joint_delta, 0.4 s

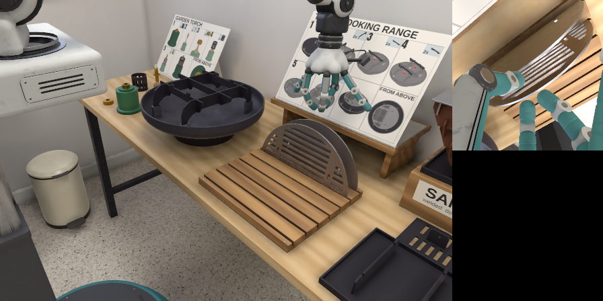R joints 18 59 67 -8 57 165, 682 -231 191, -9 -10 -99, -100 -3 9, 22, tips 0 -19 146, 110 -36 131, 11 15 146, -11 15 146, -113 -37 129. Torso joints 837. Base. Camera -51 -716 568, 54 65 -53, 77 -64 1

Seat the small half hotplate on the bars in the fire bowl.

R503505493500501507500t500500500i503499497m500500500r500500500l501501501 B500500500
